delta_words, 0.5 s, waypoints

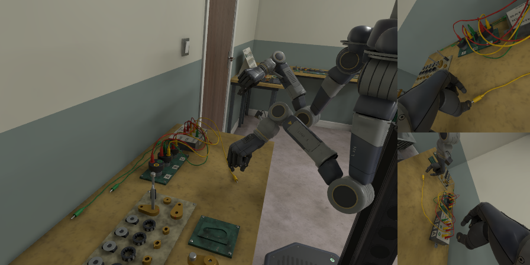R 210 299 1154, -60 80 1, -44 -32 -84, 8, tips 15 30 124, 15 63 125, 6 44 74, -10 40 66, -22 39 60. L 165 475 787, -2 100 0, 98 2 20, 10, tips 15 -29 125, 16 -64 125, 7 -44 75, -10 -40 66, -21 -39 59. Base. Camera 1333, 2 40 91, 100 -6 0

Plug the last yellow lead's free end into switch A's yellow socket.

R right 0 close 1t500500500i500500500m500500500l500500501 L right 1 down 45 away 6 tipaway 0 open 1t500500499i500500500m500501500r500500500l499500499 B500500500
